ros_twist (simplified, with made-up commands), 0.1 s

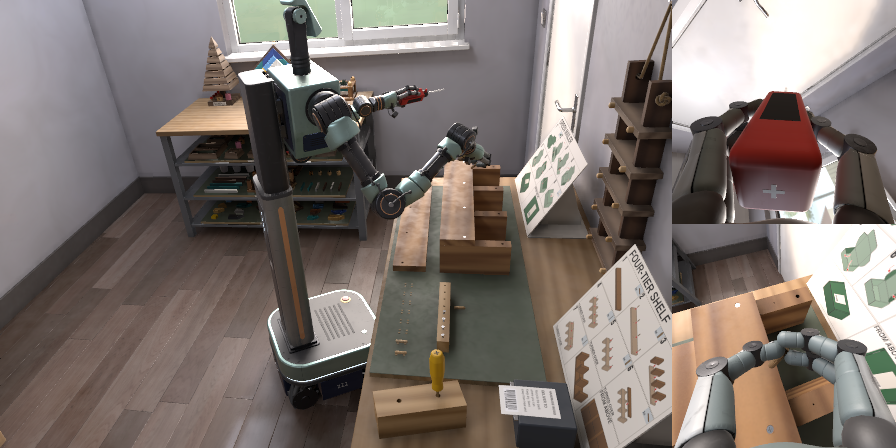R 587 -236 975, 56 45 -70, 67 -74 5, 0, tips 0 -8 129, 12 2 128, -12 8 130. L 590 270 1087, 100 -2 1, 2 65 -76, 35, tips 0 25 144, 12 -27 146, -12 -27 146. Base. Camera -359 -1727 1784, 23 83 -51, 94 -32 -10

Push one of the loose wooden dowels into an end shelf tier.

right_twist: {linear: {x: 0.204, y: 0.005, z: -0.005}, angular: {x: -0.12, y: -0.65, z: 0.86}}
right_gripper: {position: 0.000}
right_thumb: {thumb_x: 0.000, thumb_y: 0.000, thumb_z: 0.000}
right_index: {index_x: 0.000, index_y: 0.000, index_z: 0.000}
right_middle: {middle_x: 0.000, middle_y: 0.000, middle_z: 0.000}
left_twist: {linear: {x: 0.000, y: 0.000, z: 0.000}, angular: {x: 0.00, y: 0.00, z: 0.00}}
left_gripper: {position: 0.020}
left_thumb: {thumb_x: 0.000, thumb_y: 0.000, thumb_z: 0.000}
left_index: {index_x: 0.000, index_y: 0.000, index_z: 0.000}
left_middle: {middle_x: 0.000, middle_y: 0.000, middle_z: 0.000}
cmd_vel: {linear: {x: 0.000, y: 0.000}, angular: {z: 0.00}}
